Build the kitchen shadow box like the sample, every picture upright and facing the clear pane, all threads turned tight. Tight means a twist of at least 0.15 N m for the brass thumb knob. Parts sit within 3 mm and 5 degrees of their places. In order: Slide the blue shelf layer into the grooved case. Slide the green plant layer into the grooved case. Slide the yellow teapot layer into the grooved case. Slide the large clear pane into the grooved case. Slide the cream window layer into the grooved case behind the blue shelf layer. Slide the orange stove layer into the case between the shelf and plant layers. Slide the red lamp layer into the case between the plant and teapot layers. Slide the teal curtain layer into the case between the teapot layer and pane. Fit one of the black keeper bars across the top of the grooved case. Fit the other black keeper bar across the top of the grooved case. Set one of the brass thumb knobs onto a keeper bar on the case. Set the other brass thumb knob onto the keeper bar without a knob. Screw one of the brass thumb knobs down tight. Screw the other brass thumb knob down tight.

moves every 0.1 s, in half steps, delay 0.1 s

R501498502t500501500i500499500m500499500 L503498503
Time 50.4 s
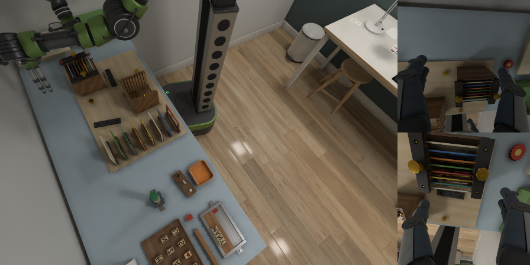C565 R376683438499600492431505572126t500425646i512574647m488574647e434624507 L350678391487599504453490588126t500575645i512426647m488426647e445616407

R505498502497494508500t500509500i500491500m500491500 L508496499498500501500
R512496503493484518500t500512500i500488500m500488500 L516492491496500502500
R524496505486470534500t500511500i500489500m500489500 L528490473492498501500
R532494504484458548500t500510499i500490499m500490499 L539488455487496499500
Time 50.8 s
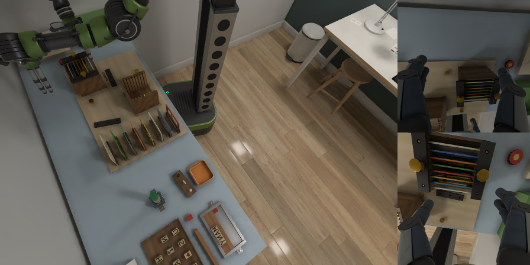C565 R377683438495599490428503570116t500433646i512566647m488566647e436625508 L350677390487599503453491588126t500575645i512426647m488426647e446617407

R541496504482444560500t500511500i500489500m500489500 L554486433480494500500
R545494505484432565500t500511500i500489500m500489500 L569484416476492499500
R547494504487424566500t500512500i500488500m500488500 L585478403472490497500
R549494503491418565500t500511500i500489500m500489500 L599474395470488495500
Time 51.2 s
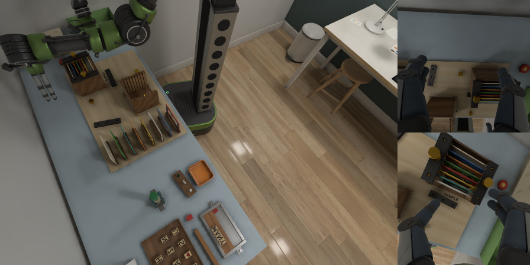C565 R383681438466590472411478540087t500447646i512551647m488551647e450633516 L360675377487599490450502587126t500575645i512426647m488426647e453622407

R547494504494416563500t500511500i500489500m500489500 L617466391466484493500
R547494504498416562500t500511500i500488500m500488500 L633460393464480492500
R545494505503416558500t500512500i500488500m500488500 L649452400463478490500
R547492504506416554500t500512500i500488500m500488500 L662444407465474489500
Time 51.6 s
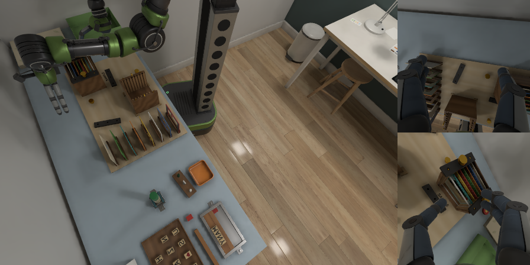C565 R391680437454572448417444496060t500461646i512538647m488538647e462637525 L381669357492595470442520579126t500575645i512426647m488426647e465628407

R545492503507416551500t500512500i500488500m500488500 L672438420464472487500
R545492503510414550500t500513500i500488500m500488500 L680434432466470486500
R544494501514412548500t500513500i500487500m500487500 L680430449468468486500
R542492502516412548500t500504500i500498500m500498500 L678428463470466485500
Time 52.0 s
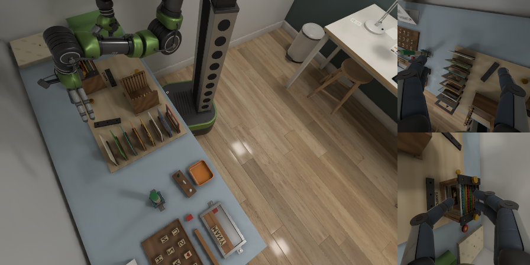C565 R399679437465562430451424457032t500475646i512524647m488524647e468639531 L411658342505587451432539562126t500575645i512426647m488426647e479634412

R542492502518412547500t500510496i500491497m500491497 L668430481474466485500
R542490502520410546500t500505500i500495500m500495500 L657434492477468486500
R541490500523408544500t500510497i500492498m500492498 L638440502481470486500
R541490500527408543500t500518492i500486495m500486495 L619446510485474489500
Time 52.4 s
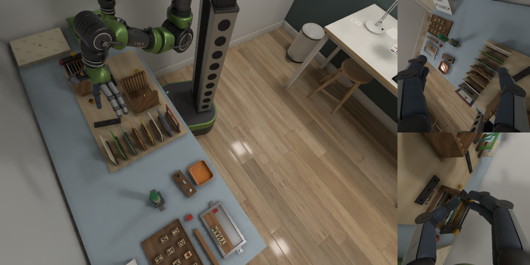C565 R407678437488564424504424435015t500484644i512516646m488516646e470639533 L441646338522578441426552541126t500575645i512426647m488426647e490637418

R542490497529406542500t500499501i500499501m500499501 L592458513488480492500
R542490497531406543500t500503499i500497499m500497499 L566470511491486493500
R544490496535404542500t500490505i500506503m500506503 L540482507494490496500
R544488496537404541500
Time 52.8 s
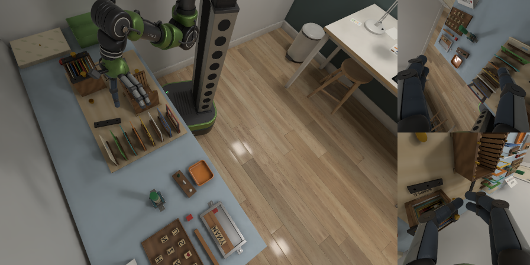C565 R414676436510577437559444441002t500491643i512510645m488510645e469639531 L456639339532572438424558529126t500575645i512426647m488426647e495639423

R543488495541404539500 L506496504499498498500
R543488495542404538500t500497501
R543490495546406537500
R543490495547410534500
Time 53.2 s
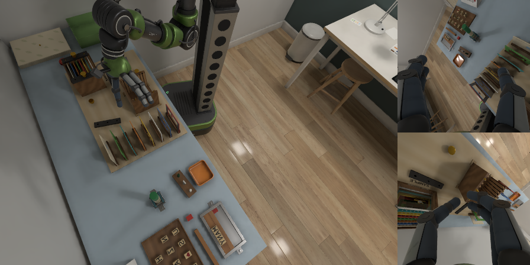C565 R422675436519593467594473477012t500485645i512514646m488514646e468638525 L458639339534571439424559527126t500575645i512426647m488426647e496639424

R538492497543424529500
R530494498534440523500
R520496500522462515500
R509496501509480507500
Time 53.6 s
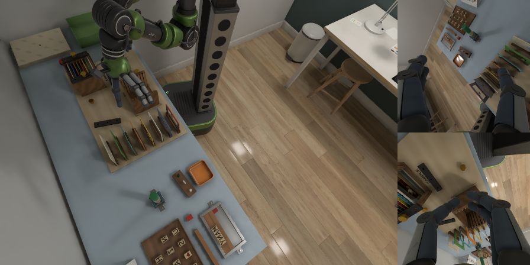C565 R428674435510600498598491516012t500485645i512514646m488514646e468637519 L458639339534571439424559527126t500575645i512426647m488426647e496639424

R503498503
hold
R502500504500500500500
hold
hold
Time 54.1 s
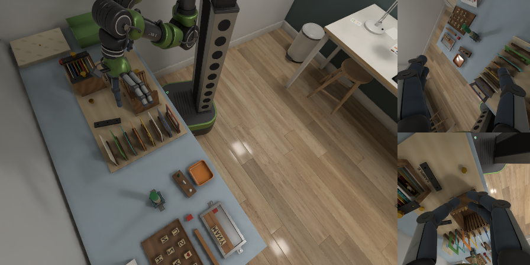C565 R428674435508600502597492522012t500485645i512514646m488514646e468637518 L458639339534571439424559527126t500575645i512426647m488426647e496639424

L503498503
R504498505 L504496505
L504496505
hold
hold
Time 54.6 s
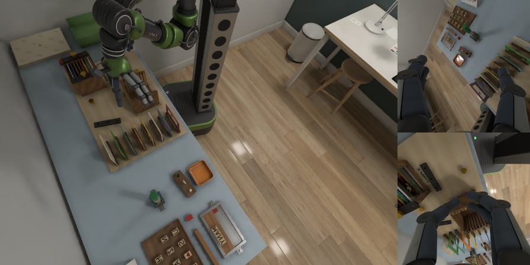C565 R429674435508600502597492522012t500485645i512514646m488514646e468637518 L458639339534571439424559527126t500575645i512426647m488426647e496639424

hold
B500503503
B500511510
B500522519
B499533528
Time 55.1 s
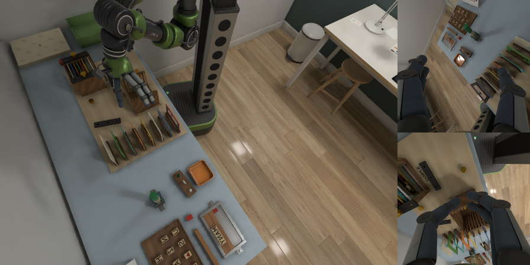C565 R430674434508600501597492523012t500485645i512514646m488514646e468637516 L460638338534571439424559526126t500575645i512426647m488426647e497639422

B498542536
B498549542
B498553546
B497555548
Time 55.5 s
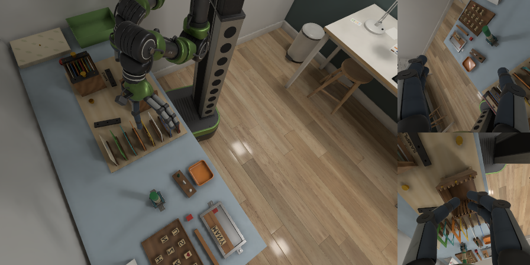C565 R439674413508600502595492531012t500485645i512514646m488514646e471637495 L478638320540571442422559520126t500575645i512426647m488426647e509639405

B497554547
B498551545
B498546540
B498539534
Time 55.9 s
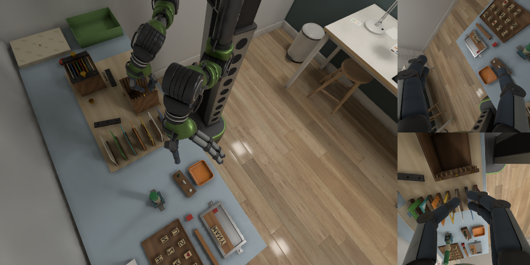C565 R461674377507600504588492546012t500485645i512514646m488514646e478637467 L515639291548572449420559507126t500575645i512426647m488426647e529639383

B499530527
B500520518
B500509508
hold
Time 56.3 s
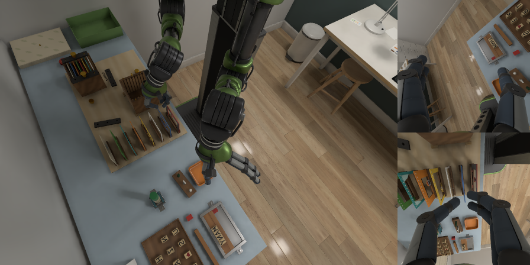C565 R475674359506600504584492553012t500485645i512514646m488514646e484637452 L536639279552572454419559500126t500575645i512426647m488426647e542639372

hold
hold
hold
hold
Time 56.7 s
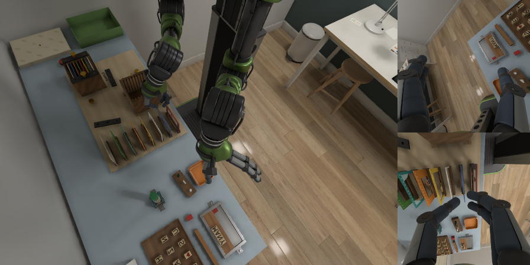C565 R474674361507600504584492554012t500485645i512514646m488514646e484637451 L535638280553571453420559500126t500575645i512426647m488426647e542639372

hold
hold
hold
hold
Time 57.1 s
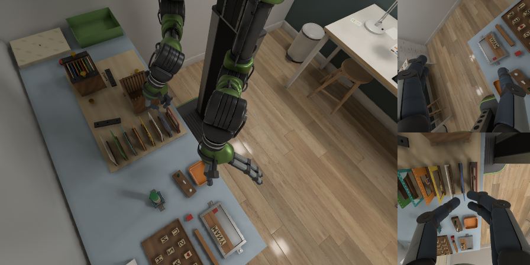C565 R475674359507600504584492554012t500485645i512514646m488514646e484637451 L536639279552572454419559500126t500575645i512426647m488426647e542639372

R500502504 L500500504
R501514502e501514497 L501514502e499514498
R503530501e501532497 L503532501e499532498
R503546501e499546498 L503546501e500548500
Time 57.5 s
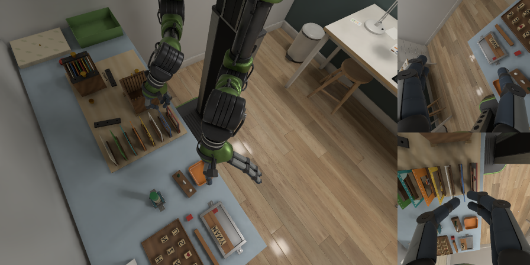C565 R475674360507600504584492554012t500485645i512514646m488514646e484637451 L535639279553571454419559500126t500575645i512426647m488426647e542639372

R501550502e500552500 L501550502e500552500
R499546503e499550498 L500544504e498550496
R500532504e499536498 L500530504e498536496
hold
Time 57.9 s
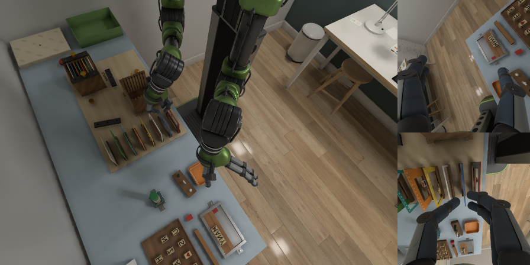C565 R475683359507600504584492554012t500485645i512514646m488514646e484646451 L536648279553571454419559500126t500575645i512426647m488426647e542648372

R501502502
hold
hold
hold
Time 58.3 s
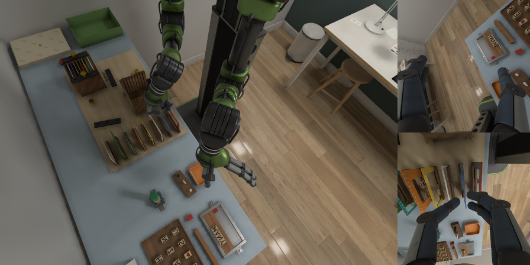C565 R475685359507600504584492554012t500485645i512514646m488514646e484648451 L536650279553571454419559500126t500575645i512426647m488426647e542650372

R500510500
R501520497
R501524497
R502520499
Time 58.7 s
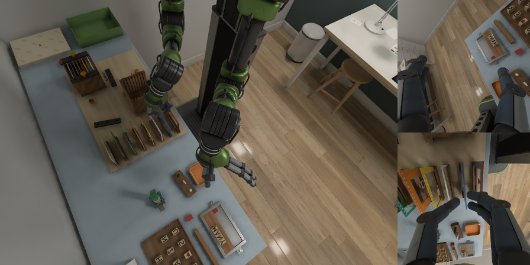C565 R475687359507600504584492554012t500485645i512514646m488514646e484648451 L536650279553571454419559500126t500575645i512426647m488426647e542650372

R501516502
R501512502
R501508502
R501504502
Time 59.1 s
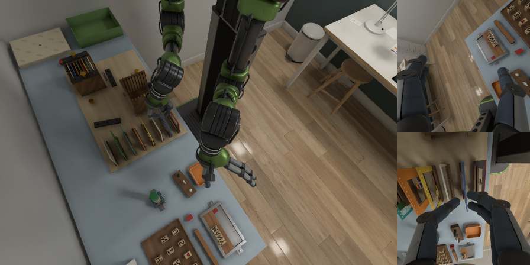C565 R475690359507600504584492554012t500485645i512514646m488514646e484648451 L536650279553571454419559500126t500575645i512426647m488426647e542650372

hold
hold
hold
R500514511
R502526519
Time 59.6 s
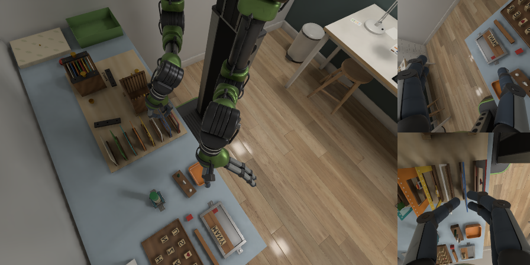C565 R475691358507600504584492554012t500485645i512514646m488514646e484648451 L536650279553571454419559500126t500575645i512426647m488426647e542650372

R503532523
R503526518
R503526512
R501528508
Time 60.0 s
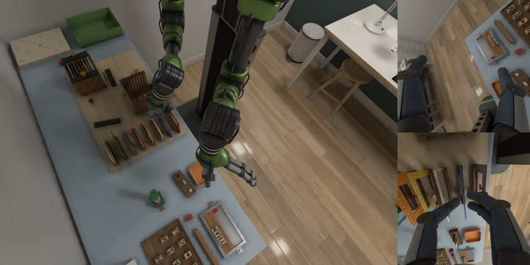C565 R476696361507600504584492554012t500485645i512514646m488514646e484649454 L536650279553571454419559500126t500575645i512426647m488426647e542650372

R502528504
R501524502t500504500i500496500m500496500
R501520502
R501514502t500505500i500495500m500495500
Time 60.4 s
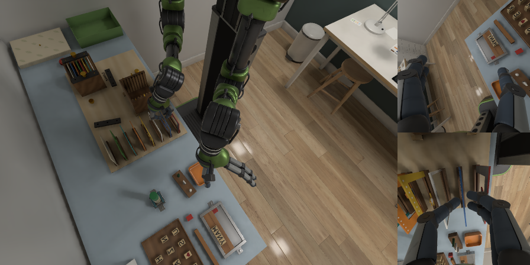C565 R476701362507600504584492554010t500486645i512513646m488513646e484649455 L536650279553571454419559500126t500575645i512426647m488426647e542650372

Rt500505500i500495500m500495500
Rt500505500i500495500m500495500
Rt500505500i500495500m500495500
Rt500502499i500499499m500499499
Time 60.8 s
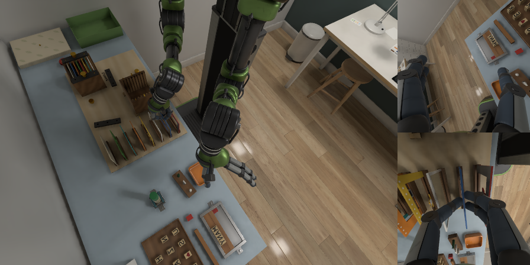C565 R476702362507600504584492554000t500491646i512508647m488508647e484649455 L536650279553571454419559500126t500575645i512426647m488426647e542650372

Rt500506497i500496498m500496498
R499496503t500509495i500493496m500493496
R499470503t500510495i500492496m500492496
R499438503i500491496m500491496
R501404502i500492497m500492497
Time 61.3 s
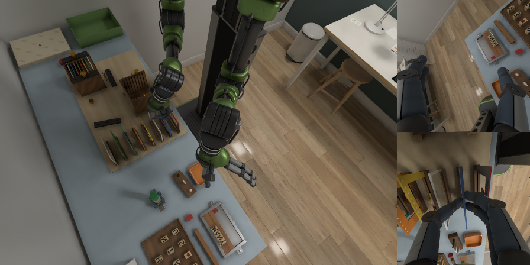C565 R476701362507600504584492554000t500492645i512508646m488508646e484649455 L536650279553571454419559500126t500575645i512426647m488426647e542650372

R498384505
R488376514
R474380526
R452396545503500503500
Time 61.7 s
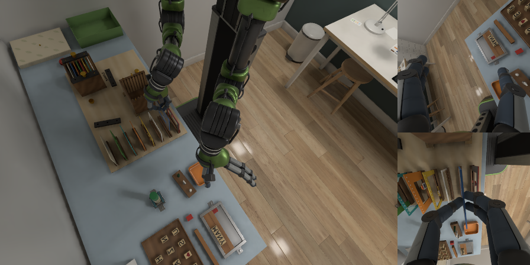C565 R475680363507600504584492554000t500492645i512508646m488508646e484648453 L536650279553571454419559500126t500575645i512426647m488426647e542650372

R433418563506500504500
R416450577506500504500
R408474585506500504500
R403492589506500504500
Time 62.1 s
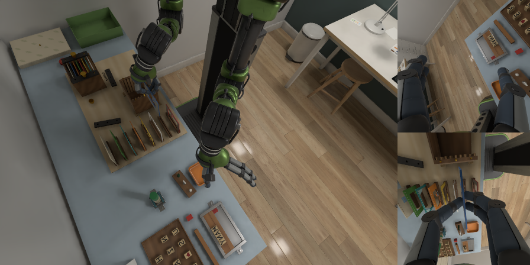C565 R462667373505600506584492553000t500492645i512508646m488508646e482649455 L536650279553571454419559500126t500575645i512426647m488426647e542650372

R403500589506500504500
R406504586506500504500
R413504581506500504500
R428502566
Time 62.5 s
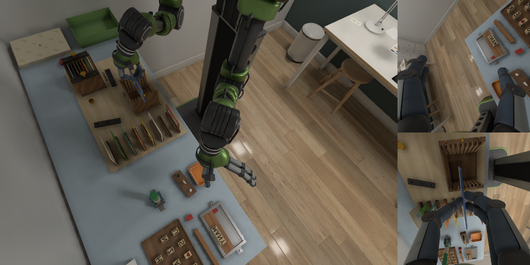C565 R445666389504599510584492553000t500492645i512507646m488508646e481650464 L536650279553571454419559500126t500575645i512426647m488426647e542650372

R446502551503500503500
R469508529
R487514514
R498516505
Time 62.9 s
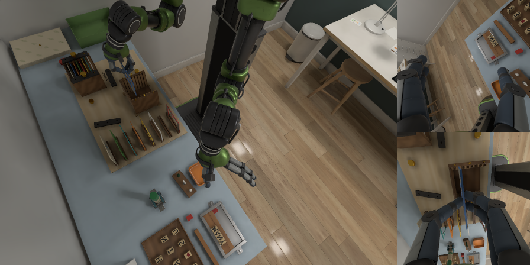C565 R437667396503599511584492553000t500492645i512507646m488508646e482650469 L536650279553571454419559500126t500575645i512426647m488426647e542650372

R501514502501500502500
hold
R501506502
hold
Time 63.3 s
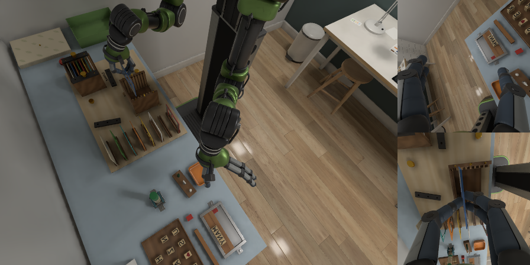C565 R436670397502599512584492553000t500492645i512507646m488508646e483650470 L536650279553571454419559500126t500575645i512426647m488426647e542650372

hold
hold
R501504502501500497500
R500510500
R500514500501500497500
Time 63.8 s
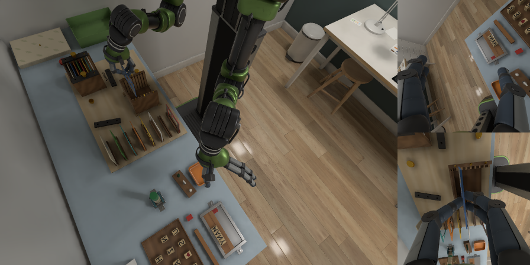C565 R436670397502599512584492553000t500492645i512507646m488508646e483650470 L536650279553571454419559500126t500575645i512426647m488426647e542650372

R500516500
R504514498
R506514498
R506514498
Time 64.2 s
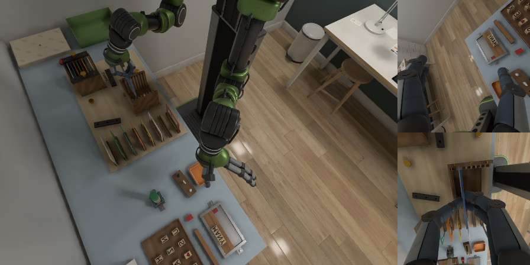C565 R436673396503599513584490553000t500492645i512507646m488508646e483650470 L536650279553571454419559500126t500575645i512426647m488426647e542650372

R503518501
R497522508494500496500
R493528514491500493500
R492538517488500492500
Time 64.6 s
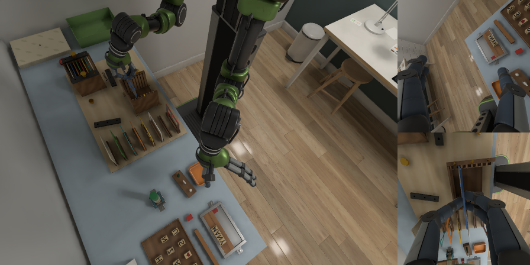C565 R436676396504599512584490553000t500492645i512507646m488508646e483650472 L536650279553571454419559500126t500575645i512426647m488426647e542650372

R495548513489500494500
R498562510
R499570507
R502568504 L501498502
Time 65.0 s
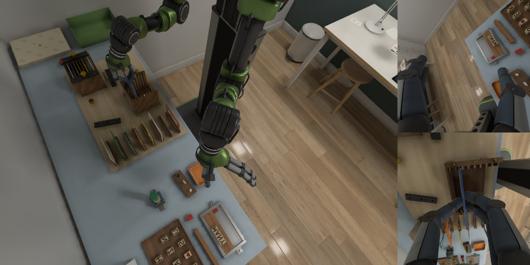C565 R435685398508600506584490554000t500492645i512507646m488508646e486650477 L536650279553571454419559500126t500575645i512426647m488426647e542650372

R501558502
R501542502
R501530502
R501516502
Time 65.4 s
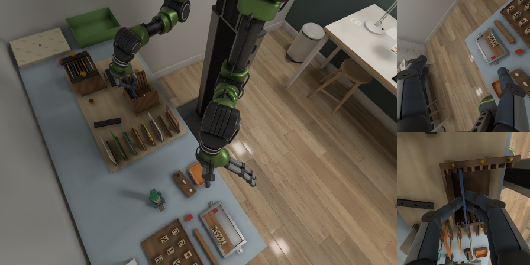C565 R435695398508600506584490554000t500492645i512507646m488508646e487650479 L536650279553571454419559500126t500575645i512426647m488426647e542650372

hold
hold
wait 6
Rt500504498i500496498m500495498
Rt500499500i500499500m500499500
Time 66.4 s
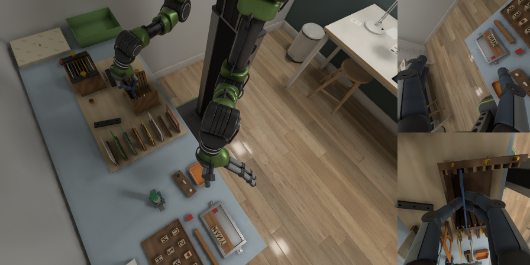C565 R435698398508600505584490554000t500492645i512507646m488508646e488650479 L536650279553571454419559500126t500575645i512426647m488426647e542650372

Rt500499500i500502500m500502500
Rt500498500i500503500m500503500
Rt500497500i500504500m500504500
Rt500495500i500505500m500505500
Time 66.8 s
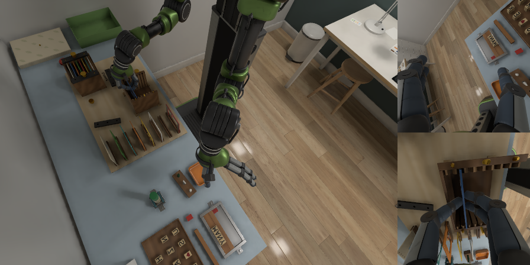C565 R435698398508600505584490554002t500490645i512509647m488509647e488650479 L536650279553571454419559500126t500575645i512426647m488426647e542650372

hold
hold
R500500500t500497501
R500500500t500496501
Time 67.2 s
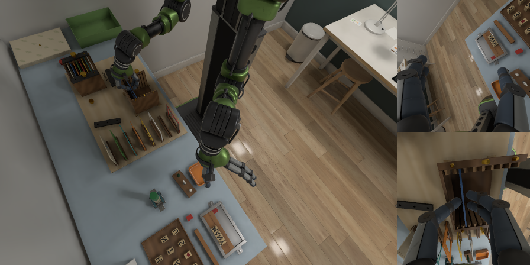C565 R435697398508600505584490554010t500487645i512514647m488514647e488650479 L536650279553571454419559500126t500575645i512426647m488426647e542650372

R499484498
R501454497t500495501
R498436475
R496436441t500500501
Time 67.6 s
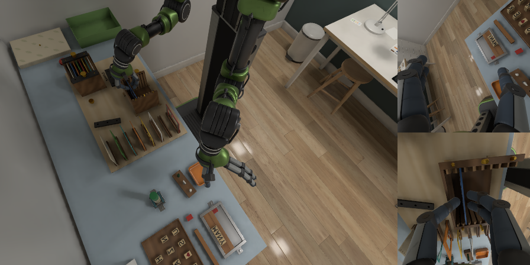C565 R435696398508600505584491554012t500485645i512514647m488514647e487650479 L536650279553571454419559500126t500575645i512426647m488426647e542650372

R493452407t500502500
R491474387
R490490376498500501500
R491498371
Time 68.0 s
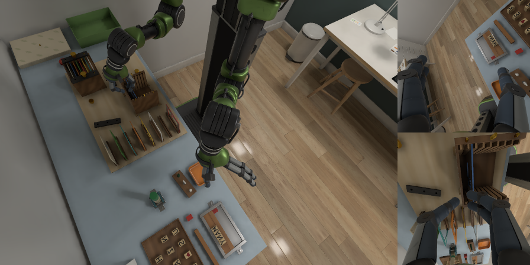C565 R434686384508600506584491554013t500484646i512514647m488514647e480650465 L536650279553571454419559500126t500575645i512426647m488426647e542650372

R489500372
R490500374
R490502374
R490502374
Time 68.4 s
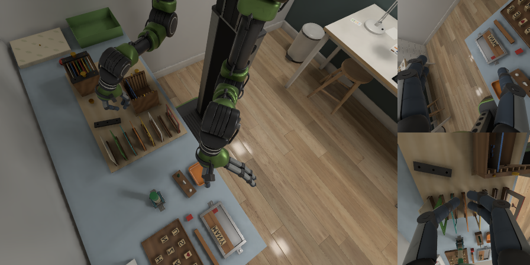C565 R432686361508600505584491554013t500484646i512514647m488514647e473646446 L536650279553571454419559500126t500575645i512426647m488426647e542650372

R489508377
R490516380497500503500
R493526401
R496534434
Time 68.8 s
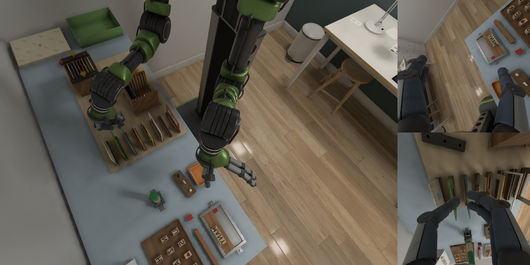C565 R429688338507600505584491554013t500484646i512514647m488514647e468637426 L536650279553571454419559500126t500575645i512426647m488426647e542650372

R497534467
R500530489
R500522500
R501514502
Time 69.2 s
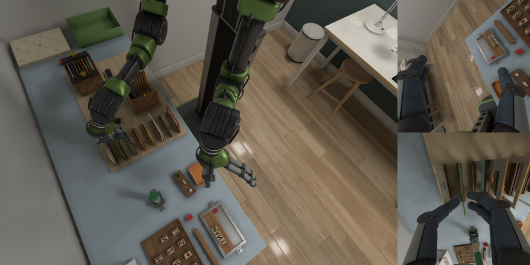C565 R429694329506600505584492554013t500484646i512514647m488514647e466631418 L536650279553571454419559500126t500575645i512426647m488426647e542650372

R499506503
hold
hold
hold
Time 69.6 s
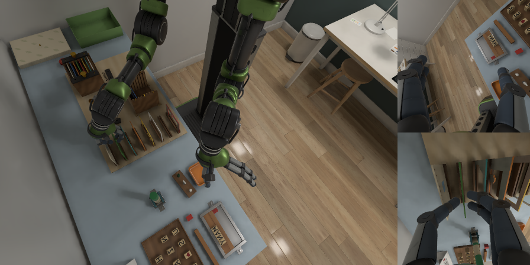C565 R429696328506600504584492554013t500484646i512514647m488514647e466631418 L536650279553571454419559500126t500575645i512426647m488426647e542650372

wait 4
R502498504
hold
hold
hold
R497510508
R495520513
R494526516
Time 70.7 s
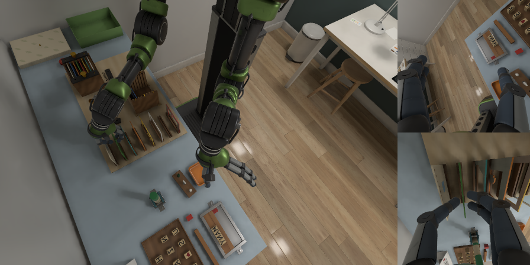C565 R429696329506600504584493554013t500484646i512514647m488514647e466632418 L536650279553571454419559500126t500575645i512426647m488426647e542650372

R496524515499500498500t500505500i500496500m500496500
R498520510t500506500i500495500m500495500
R501514506i500495500m500495500
Rt500506500i500495500m500495500
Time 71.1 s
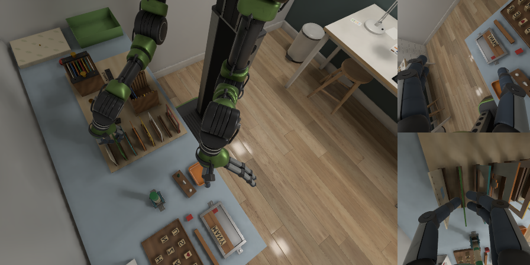C565 R428701331507600504584492554007t500488646i512512647m488512647e466632420 L536650279553571454419559500126t500575645i512426647m488426647e542650372

Rt500506500i500495500m500495500
Rt500501500i500495500m500495500
Rt500504497i500497498m500497498
R501500502t500508495i500494496m500494496
